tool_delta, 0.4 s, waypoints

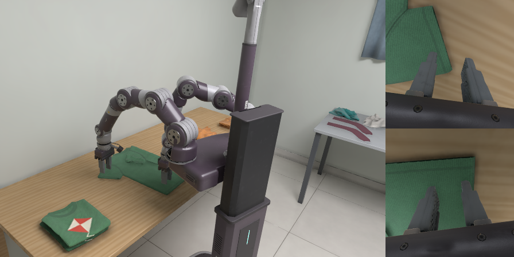R -72 860 1275, -1 100 0, -43 0 -90, 34. L -393 852 1329, 0 100 0, -43 0 -90, 37. Base. Camera 920, 3 41 91, 100 -7 0

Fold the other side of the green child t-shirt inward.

R500500500 L500500500500500500500 B502538435
